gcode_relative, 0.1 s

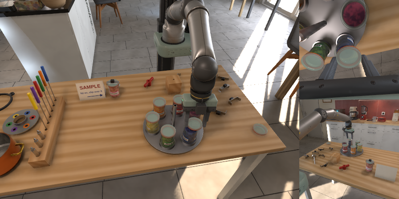R 779 -101 127, 17 -3 -98, 17 98 0, 56. Base. Camera 1168 -326 667, -71 10 -70, 15 99 -2

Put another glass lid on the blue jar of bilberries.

G91 G1 X0.1 Y-2.9 Z-0.7 A0.0 B0.0 C0.0 S46.7
